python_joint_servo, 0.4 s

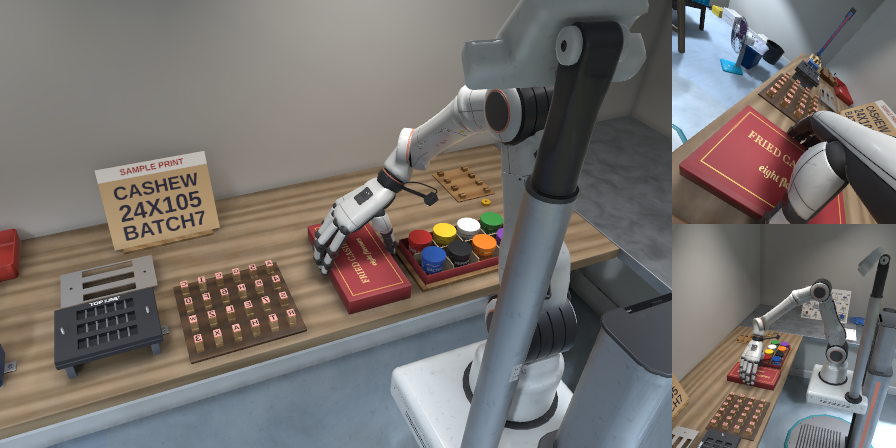R joints 1 15 118 27 68 -140, 495 123 33, 1 1 -100, -1 100 1, 136, tips 22 -18 173, 30 153 175, 6 150 178, -18 150 172, -40 145 147. Torso joints 443. Camera -435 537 914, 74 -29 -61, -35 -93 1
arm.servo_j([0.026, 0.262, 2.060, 0.470, 1.189, -2.440])
arm.gripper.move(0.136)
arm.move_thumb(0.022, -0.018, 0.173)
arm.move_index(0.030, 0.153, 0.175)
arm.move_middle(0.006, 0.150, 0.178)
arm.move_ring(-0.018, 0.150, 0.172)
arm.move_little(-0.040, 0.145, 0.147)
torso.move(0.443)

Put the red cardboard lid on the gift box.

arm.servo_j([0.030, 0.227, 2.048, 0.436, 1.229, -2.416])
arm.gripper.move(0.132)
arm.move_thumb(0.021, -0.011, 0.175)
arm.move_index(0.030, 0.146, 0.176)
arm.move_middle(0.006, 0.147, 0.178)
arm.move_ring(-0.017, 0.145, 0.173)
